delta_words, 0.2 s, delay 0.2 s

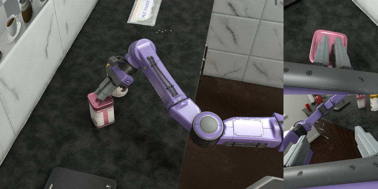R 561 744 1154, -70 17 -70, -66 22 72, 94. L -132 921 851, -68 64 -36, -47 -1 88, 14. Camera 1056, 1 73 68, 100 -1 0

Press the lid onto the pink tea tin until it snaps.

R left 1 down 1 tipaway 0 L right 5 down 12 near 1 tipaway 0
